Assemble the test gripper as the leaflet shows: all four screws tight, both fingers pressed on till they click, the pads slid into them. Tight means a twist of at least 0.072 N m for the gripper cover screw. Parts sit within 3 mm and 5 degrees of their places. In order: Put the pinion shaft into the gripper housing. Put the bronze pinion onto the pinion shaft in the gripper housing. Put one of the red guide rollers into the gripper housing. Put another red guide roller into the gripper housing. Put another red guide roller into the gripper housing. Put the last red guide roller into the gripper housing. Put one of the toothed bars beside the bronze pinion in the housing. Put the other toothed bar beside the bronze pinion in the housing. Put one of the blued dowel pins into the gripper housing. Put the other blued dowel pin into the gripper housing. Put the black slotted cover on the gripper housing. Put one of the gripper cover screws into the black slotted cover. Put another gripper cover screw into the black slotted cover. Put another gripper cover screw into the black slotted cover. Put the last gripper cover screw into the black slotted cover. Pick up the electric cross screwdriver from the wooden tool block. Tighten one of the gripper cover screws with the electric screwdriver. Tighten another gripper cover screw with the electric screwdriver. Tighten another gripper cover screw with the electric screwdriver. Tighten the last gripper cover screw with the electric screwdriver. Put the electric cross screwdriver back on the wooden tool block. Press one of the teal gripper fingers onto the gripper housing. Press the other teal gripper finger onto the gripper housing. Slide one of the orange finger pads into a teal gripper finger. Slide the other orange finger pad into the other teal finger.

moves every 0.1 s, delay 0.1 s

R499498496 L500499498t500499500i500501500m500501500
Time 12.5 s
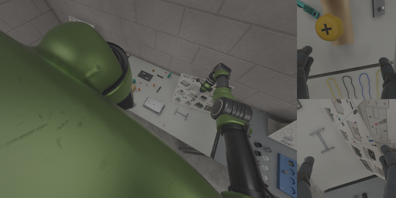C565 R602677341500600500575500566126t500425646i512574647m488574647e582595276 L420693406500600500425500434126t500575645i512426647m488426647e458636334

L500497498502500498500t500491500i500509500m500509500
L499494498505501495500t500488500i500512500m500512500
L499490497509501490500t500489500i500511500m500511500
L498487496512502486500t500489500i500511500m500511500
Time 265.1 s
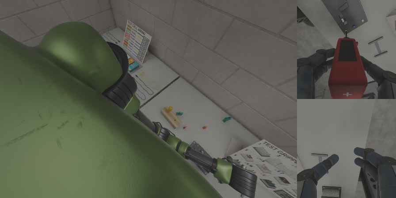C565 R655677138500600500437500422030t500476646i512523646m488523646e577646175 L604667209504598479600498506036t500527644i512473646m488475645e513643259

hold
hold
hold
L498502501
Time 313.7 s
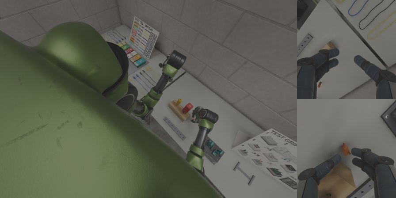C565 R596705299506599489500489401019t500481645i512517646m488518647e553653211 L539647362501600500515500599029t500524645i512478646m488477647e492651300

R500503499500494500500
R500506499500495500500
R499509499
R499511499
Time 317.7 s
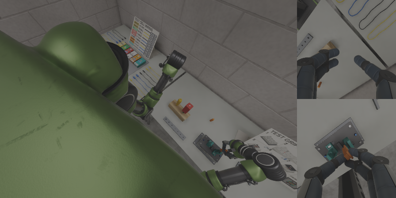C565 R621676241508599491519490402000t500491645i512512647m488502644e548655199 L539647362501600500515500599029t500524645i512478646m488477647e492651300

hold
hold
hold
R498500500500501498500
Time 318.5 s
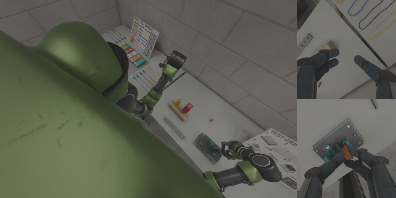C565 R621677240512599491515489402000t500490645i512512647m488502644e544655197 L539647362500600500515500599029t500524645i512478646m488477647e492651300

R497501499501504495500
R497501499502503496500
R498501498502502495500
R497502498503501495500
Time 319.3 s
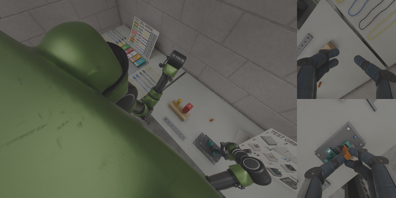C565 R620679239523597497510494401000t500490645i512512647m488502644e534654192 L539647362501600500515500599029t500524645i512478646m488477647e492651300

R498504497503500496500
R498505497503500496500
R499504497503500496500
hold
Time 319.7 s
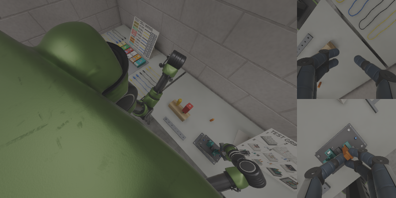C565 R619681239527596500509497400000t500490645i512512647m488502644e529653191 L539647362500600500515500599029t500524645i512478646m488477647e492651300

hold
R499500499
hold
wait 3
R500499498501500502500
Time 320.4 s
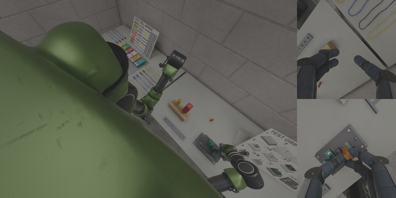C565 R619681238528596501509498400000t500490645i512512647m488502644e528653191 L539647362501600500515500599029t500524645i512478646m488477647e492651300

R502499498502499503500
R502500498502499503500
hold
R499502499500500501500
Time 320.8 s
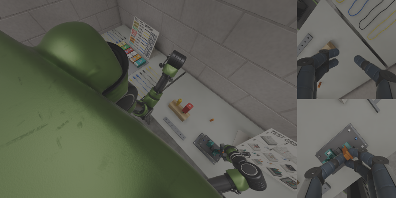C565 R620681238525597503510500401000t500490645i512512647m488502644e530653192 L539647362501600500515500599029t500524645i512478646m488477647e492651300

R499502499499500501500
R499502500499500501500
R500501500498500502500
R500501500497500503500
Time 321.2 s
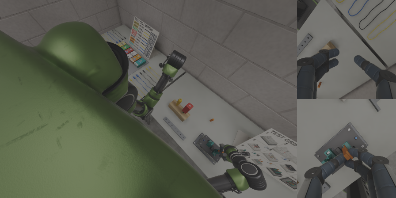C565 R620682238524597502510499401000t500490645i512512647m488502644e530653192 L539647362501600500515500599029t500524645i512478646m488477647e492651300

R501500500496500505500
R501500501495500506500t500506498i500488495
R502500502495500507500
R503500503494500507500
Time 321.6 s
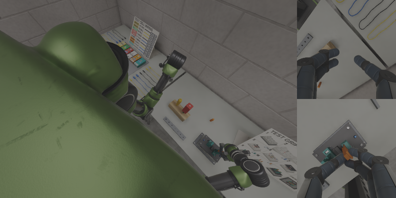C565 R620682239517598496510494401000t500490646i512512647m488502644e536654194 L539647362500600500515500599029t500524645i512478646m488477647e492651300

R503500503494500507500
R503499502495500506500
R503499502496500505500
R501501501
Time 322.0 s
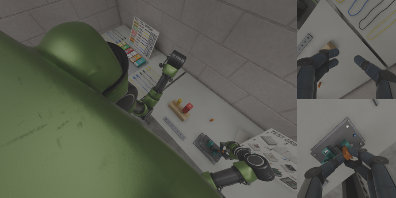C565 R621683239510599490511489401000t500490646i512512647m488502644e542655196 L539647362500600500515500599029t500524645i512478646m488477647e492651300

R500502500499500502500
R499503499
R499504499
R499506500
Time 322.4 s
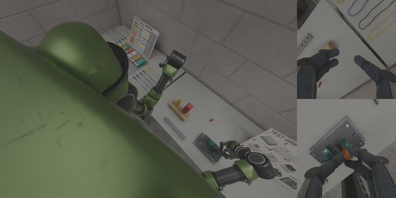C565 R622684240507599489511488401000t500490646i512512647m488502644e544655197 L539647362501600500515500599029t500524645i512478646m488477647e492651300

R499509500
hold
hold
hold
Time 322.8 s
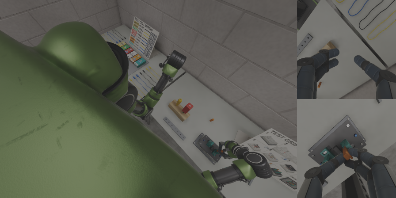C565 R621686240507599489511488401000t500490646i512512647m488502644e543655196 L539647362500600500515500599029t500524645i512478646m488477647e492651300

R499500499
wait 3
Rt500503499i500494498
Rt500500501i500499500
Rt500498500i500502500m500502500
Rt500497499i500503499m500503500
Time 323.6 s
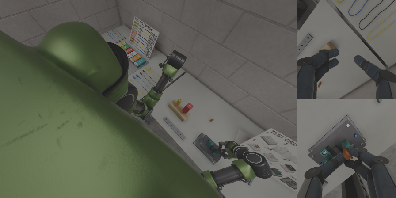C565 R621686240507599489511488401001t500489647i512512647m488502644e543655196 L539647362500600500515500599029t500524645i512478646m488477647e492651300

Rt500496499i500504499m500505500
Rt500494500i500506500m500510501
Ri500503500m500510502
Rt500497500i500501500m500509502
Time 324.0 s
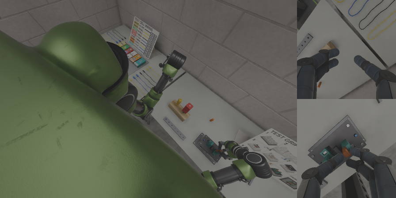C565 R621686240507599489511488401012t500484646i512517647m488509645e543655196 L539647362500600500515500599029t500524645i512478646m488477647e492651300

Ri500499500
hold
hold
hold
R500491501498498500500t500499500i500501500m500503501
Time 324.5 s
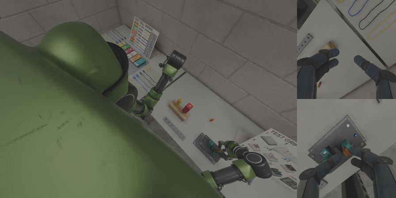C565 R621686240507599489511488401017t500482646i512517647m488516646e543655196 L539647362500600500515500599029t500524645i512478646m488477647e492651300

R501484504495496499500
R503481512492492499500m500502500
R505484520489489499500
R506489524486487498500
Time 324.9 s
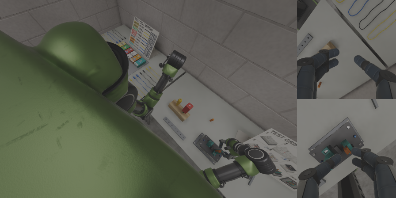C565 R622682242509598483517481403019t500481646i512518647m488518647e547655198 L539647362501600500515500599029t500524645i512478646m488477647e492651300

R506494524483488497500
R504498522482489495500
R503500520481491494500
R502501518481492493500
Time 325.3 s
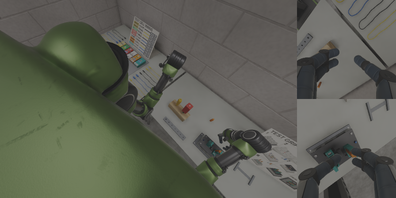C565 R625680251518591462530458414020t500481646i512518647m488518646e557653206 L539647362500600500515500599029t500524645i512478646m488477647e492651300

R503502517481492493500
R503503517481492492500
R503503517481492492500
R503504519482491491500
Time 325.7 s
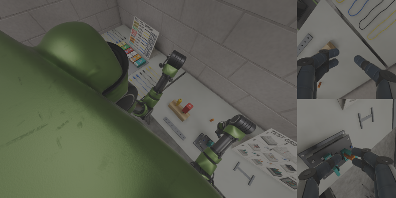C565 R626680256529579446533439428020t500481646i512518647m488518646e560652212 L539647362500600500515500599029t500524645i512478646m488477647e492651300

R504505520484489492500
R505506524491486496500
R506506526499484501500
R506506524507485507500
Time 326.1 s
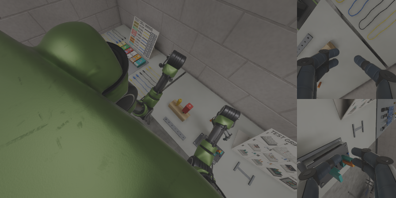C565 R628682264543566439537425445020t500481646i512518647m488518646e561651219 L539647362500600500515500599029t500524645i512478646m488477647e492651299

R506505519512488511500
R506503515515490514500
R506503513516491515500
R506504514515491515500
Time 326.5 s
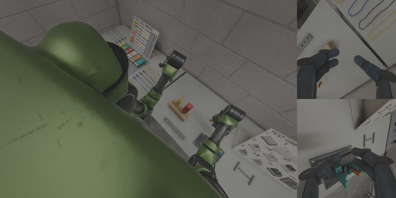C565 R631685272540581458557442442020t500481646i512518647m488518646e565650220 L539647362501600500515500599029t500524645i512478646m488477647e492651300

R507506517513489514500
R508508524509486512500
R509511529506483511500
R510514533504480509500
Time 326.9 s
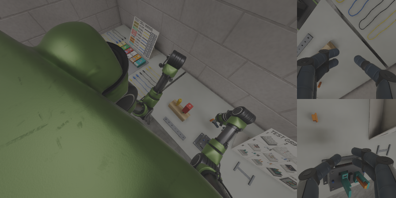C565 R634688281532591474574459446020t500481646i512518647m488518646e571647224 L539647362501600500515500599029t500524645i512478646m488477647e492651300

R510516534504480509500
R510518533504480510500
R510519531504481511500
R509523528503482512500
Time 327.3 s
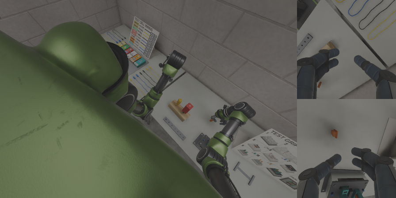C565 R637694293525596485589471465020t500481646i512518647m488518646e579641232 L539647362501600500515500599029t500524645i512478646m488477647e492651299

R508525524503484513500
R505524515503488513500
R503519508503492511500
R501511502502496507500
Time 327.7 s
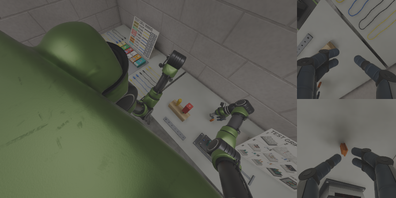C565 R639703300512599491597487480020t500481646i512518647m488518646e589632240 L539647361500600500515500599029t500524645i512478646m488477647e492651299

hold
hold
hold
hold
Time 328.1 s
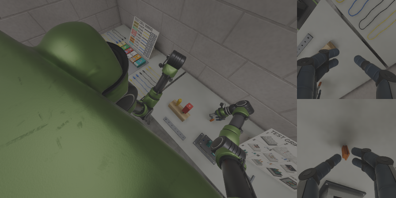C565 R640704300509599492598489481020t500481646i512518647m488518646e591630241 L538647361501600500515500599029t500524645i512478646m488477647e492651299

R498504499
R497509499
R497512498
R498512498
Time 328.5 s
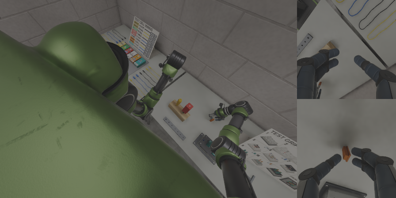C565 R639707300509599492598489481020t500481646i512518647m488518646e591630242 L539647361500600500515500599029t500524645i512478646m488477647e492651299

R499508499
hold
hold
hold
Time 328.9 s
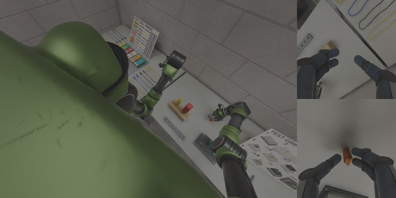C565 R639710300509599492598489481020t500481646i512518647m488518646e591629242 L539647361501600500515500599029t500524645i512478646m488477647e492651299

Rt500505500i500495500m500496500
hold
Rt500506500i500494500m500495500
Rt500506500i500494500m500495500
Rt500506500i500494500m500495500
Rt500506500i500494500m500495500
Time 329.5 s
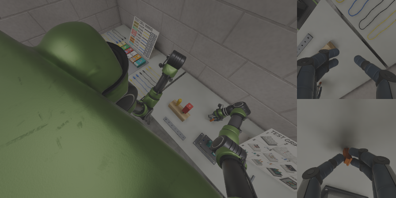C565 R639710300509599492598489481007t500488646i512511647m488513647e591630242 L539647361501600500515500599029t500524645i512478646m488477647e492651299

Rt500500499i500494500m500500499
Rt500504498i500498499m500497498
Rt500507497i500497498m500494498
Rt500509496i500497497m500492497
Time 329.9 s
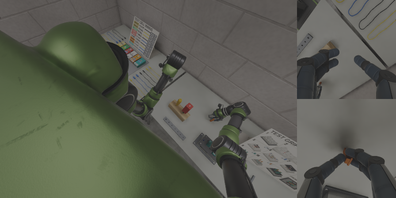C565 R639710300509599492598489481003t500490646i512506647m488513647e591630242 L539647361501600500515500599029t500524645i512478646m488477647e492651299

Rm500491497
Rt500507497i500498499m500490496
Rt500506498
hold
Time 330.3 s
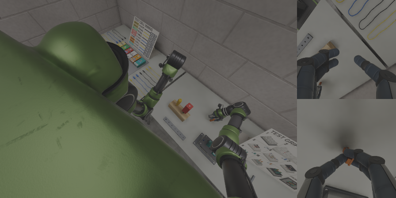C565 R639710300509599492598489481000t500492645i512503644m488514647e591630242 L539647361501600500515500599029t500524645i512478646m488477647e492651299

hold
R499495499500499499500
R499492498499498496500
R500490496499494491500
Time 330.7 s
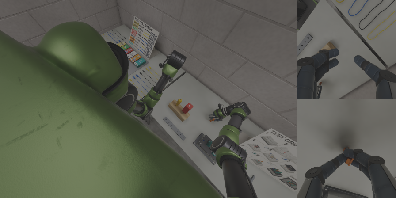C565 R639709300510599492598489481000t500492645i512503645m488513647e590630242 L539647361500600500515500599029t500524645i512478646m488477647e492651299

R501490493498491487500
R502489489498487486500
R503489486499484486500
R504490485500482486500
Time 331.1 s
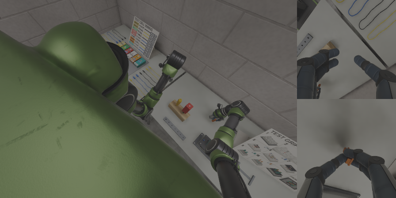C565 R640705298525596493596474494000t500492645i512503645m488513647e583637237 L539647361501600500515500599029t500524645i512478646m488477647e492651299

R504491484500482486500
R504491484500481487500
R504490482501480489500
R504490481501480491500
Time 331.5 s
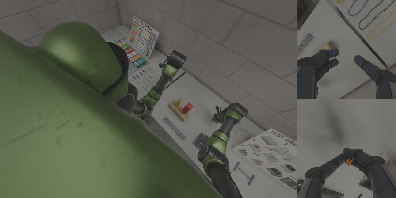C565 R642702293542591501590459515000t500492645i512503645m488513647e575644230 L539647361501600500515500599029t500524645i512478646m488477647e492651299

R504490481502480491500
R504491481502479492500
R503491481503479492500
R502491481503479494500
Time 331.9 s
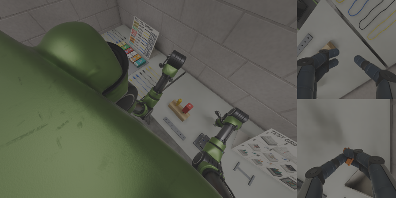C565 R644698286549586515578449536000t500492645i512503645m488513647e569648221 L539647362501600500515500599029t500524645i512478646m488477647e492651299

R502491480502478495500
R502491481501478497500
R502491481501478498500
R501490481502478498500
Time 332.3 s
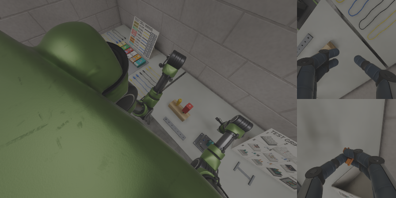C565 R645695280547583531563444554000t500492645i512503645m488513647e566651215 L539647362501600500515500599029t500524645i512478646m488477647e492651300

R500491480502478498500
R499490481502478498500
R498490481501478499500
R498490482500477499500
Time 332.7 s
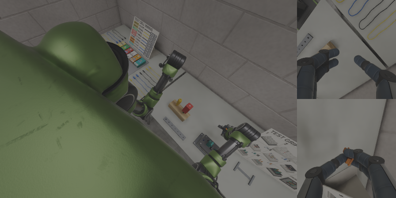C565 R645692274538581545545441567000t500492645i512503645m488513647e563652210 L539647362501600500515500599029t500524645i512478646m488477647e492651300

R497491482500477500500
R496491483500477500500
R495491483500477500500
R494490483500478500500
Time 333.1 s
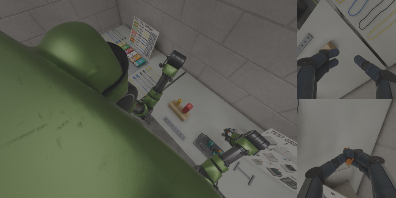C565 R644689268524581554524441577000t500492645i512503645m488513647e562653207 L539647362501600500515500599029t500524645i512478646m488477647e492651300

R494490484500478500500t500505498m500489496
R493491484501478499500
R492491485503478499500
R491492485503478500500
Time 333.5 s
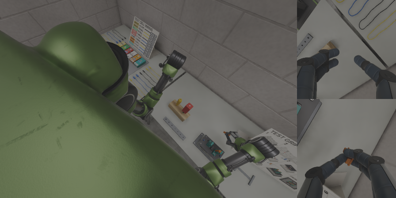C565 R641686263509580559502441580000t500491645i512503644m488513647e562653205 L539647362501600500515500599029t500524645i512478646m488477647e492651300

R490491486502477500500
R489492486502477500500
R489492487503478501500
R489493488505479502500
